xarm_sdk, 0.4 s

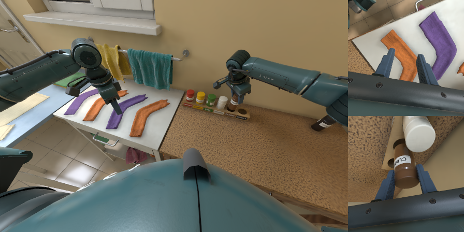R 584 -238 891, 17 -38 -91, 92 40 0, 41. L 400 287 934, 0 0 -100, 71 70 0, 43. Base. Camera 106 11 1272, 64 9 -76, 14 -99 0
right.set_servo_cartesian([583.9, -237.8, 890.7, -179.9, 24.7, 113.6])
right.set_gripper_position(319)
left.set_servo_cartesian([399.9, 287.4, 934.2, 179.9, 0.3, 134.7])
left.set_gripper_position(332)
base.move(0.0, 0.0, 0.0)

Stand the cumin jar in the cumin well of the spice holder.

right.set_servo_cartesian([583.0, -236.8, 882.5, -179.9, 24.7, 113.6])
right.set_gripper_position(290)
base.move(-0.1, -0.1, 0.0)
